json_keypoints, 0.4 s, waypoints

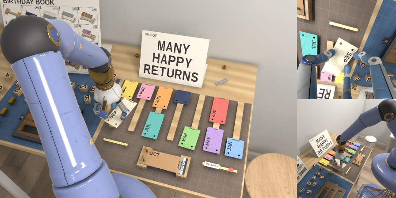R 461 180 78, 1 0 -100, 28 96 0, 47, tips 0 -41 147, 22 16 149, -22 15 149. Base. Camera -57 -171 896, 58 24 -78, 30 -95 -7
{"arm": {"points": [460.4, 179.7, 197.8, 451.7, 147.7, 77.6, 470.5, 212.3, 77.9], "thumb": [0.0, -40.8, 147.1], "index": [22.3, 15.6, 148.5], "middle": [-22.2, 15.3, 148.6]}, "base": [0.0, 0.0, 0.000]}

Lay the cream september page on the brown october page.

{"arm": {"points": [432.2, 116.4, 199.4, 412.4, 98.4, 79.5, 451.8, 133.5, 79.3], "thumb": [0.0, -22.8, 142.2], "index": [15.3, 4.7, 144.6], "middle": [-15.4, 4.3, 144.6]}, "base": [0.2, 0.0, 0.000]}
